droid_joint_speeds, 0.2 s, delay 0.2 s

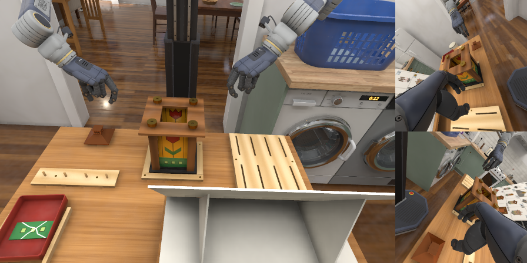R joints 80 62 -102 96 97 -70 -77, 367 -235 161, 0 1 -100, 1 100 1, 49, tips 15 15 124, 24 79 125, 6 79 125, -10 40 65, -22 39 59. L joints 81 67 -100 110 90 -61 -45, 378 203 217, 0 0 -100, -34 94 0, 31, tips 15 -24 124, 24 -70 125, 6 -70 125, -10 -41 66, -22 -39 60. Torso joints 756. Base. Camera 973 46 577, -74 4 -67, 0 100 6

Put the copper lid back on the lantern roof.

[0.01, -0.20, -0.20, -0.53, 0.01, 0.16, -0.53, 0.48, 0.000, 0.000, 0.000, 0.000, 0.000, 0.000, 0.000, 0.000, 0.000, 0.000, 0.000, 0.000, 0.000, 0.000, 0.000, 0.00, 0.00, 0.01, 0.00, 0.01, 0.00, 0.00, 0.68, 0.000, 0.000, 0.000, 0.000, 0.000, 0.000, 0.000, 0.000, 0.000, 0.000, 0.000, 0.000, 0.000, 0.000, 0.000, -0.002, 0.000, 0.000, 0.00]
